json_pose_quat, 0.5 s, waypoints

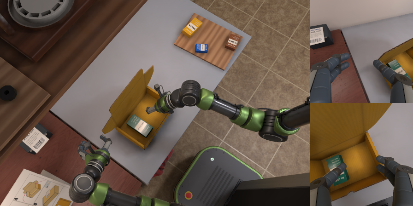R 540 -65 867, 42 -9 -90, -29 -96 -4, 71, tips 0 -44 145, 12 43 147, -12 43 147. L 636 229 927, 64 -35 -68, -47 -88 1, 55, tips 0 37 145, 12 -36 147, -12 -36 146. Base. Camera 330 244 1994, 18 -26 -95, -81 -59 0
{"right": {"position": [0.540, -0.065, 0.867], "rotation": [0.012, 0.965, -0.147, 0.218], "gripper": 0.071, "thumb": [0.000, -0.044, 0.145], "index": [0.012, 0.043, 0.147], "middle": [-0.012, 0.043, 0.147]}, "left": {"position": [0.636, 0.229, 0.927], "rotation": [0.099, 0.890, -0.223, 0.384], "gripper": 0.055, "thumb": [0.000, 0.037, 0.145], "index": [0.012, -0.036, 0.147], "middle": [-0.012, -0.036, 0.146]}, "base": [0.000, 0.000, 0.000]}

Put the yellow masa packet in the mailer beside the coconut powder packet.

{"right": {"position": [0.571, -0.282, 0.865], "rotation": [0.047, 0.879, -0.446, 0.161], "thumb": [0.000, -0.045, 0.145], "middle": [-0.012, 0.044, 0.147]}, "left": {"rotation": [0.099, 0.891, -0.223, 0.384], "gripper": 0.056, "middle": [-0.012, -0.036, 0.147]}}
